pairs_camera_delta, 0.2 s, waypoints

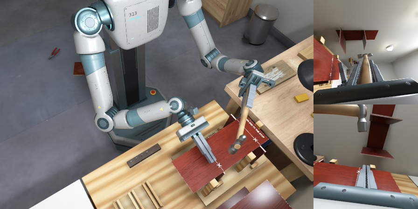R 219 218 990, 52 83 -18, -84 45 -31, 3. L 344 15 954, -36 67 -65, 20 -63 -75, 32. Base. Camera 1987, 3 -52 -85

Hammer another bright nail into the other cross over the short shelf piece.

R: position x=+6 y=+11 z=+1 rotation rx=+0.1 ry=+0.0 rz=-0.2 grip=+2 | L: position x=+0 y=-1 z=-1 rotation rx=-1.1 ry=-0.4 rz=+0.2 grip=-10 | base forward=+0 left=+0 turn_left=+0.0
